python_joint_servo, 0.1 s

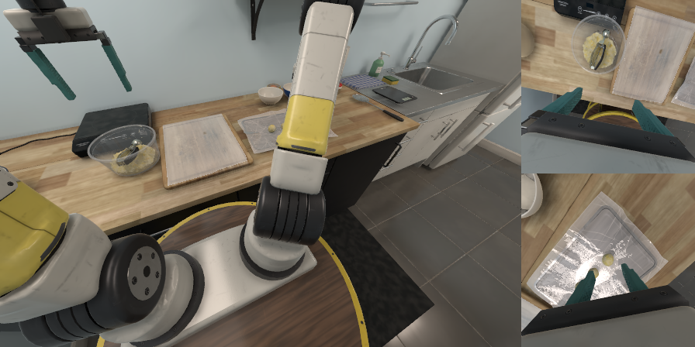R joints 31 33 -5 71 -5 72 3, 573 -525 138, 0 0 -100, -60 -80 0, 58. L joints -11 5 -2 91 -9 86 10, 500 147 324, 0 0 -100, 0 -100 0, 110. Camera -63 -34 496, 62 -28 -73, -41 -91 0
right.servo_j([0.547, 0.571, -0.080, 1.232, -0.088, 1.249, 0.053])
right.gripper.move(0.058)
left.servo_j([-0.192, 0.087, -0.026, 1.587, -0.156, 1.494, 0.180])
left.gripper.move(0.110)

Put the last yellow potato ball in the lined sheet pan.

finish()
